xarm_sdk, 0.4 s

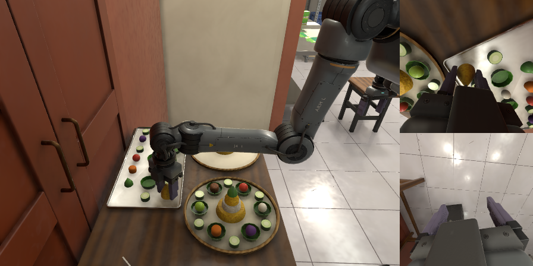R 418 -348 851, 0 0 -100, 0 -100 0, 94. L 137 668 841, 0 0 -100, 77 64 0, 43. Base. Camera -469 709 1462, 81 -20 -55, -24 -97 0
right.set_servo_cartesian([418.0, -348.3, 851.0, -180.0, 0.0, 0.0])
right.set_gripper_position(850)
left.set_servo_cartesian([137.3, 667.9, 841.2, 180.0, -0.2, 129.6])
left.set_gripper_position(389)
base.move(0.0, 0.0, 0.0)

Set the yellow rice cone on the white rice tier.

right.set_servo_cartesian([418.1, -348.4, 851.0, -180.0, 0.0, 0.0])
left.set_servo_cartesian([192.6, 601.0, 869.0, 180.3, 0.0, 130.1])
left.set_gripper_position(383)
